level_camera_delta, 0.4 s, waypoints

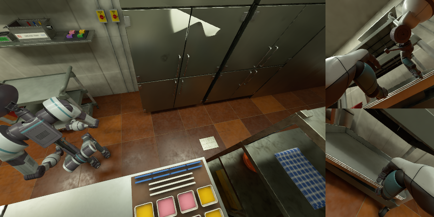R -1371 1662 816, -6 98 18, -32 -19 93, 19, tips 21 39 153, 30 79 155, 6 77 155. L -1452 1599 585, -29 35 89, 11 94 -33, 78, tips 21 -8 153, 30 -107 155, 6 -107 155. Base. Camera 1941, 2 82 57, 100 -3 0

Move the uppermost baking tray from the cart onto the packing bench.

R487502508500499500499t501499501i500499500m500500499 L488506510499499500499t500500500i500501500m500500500 B500500500
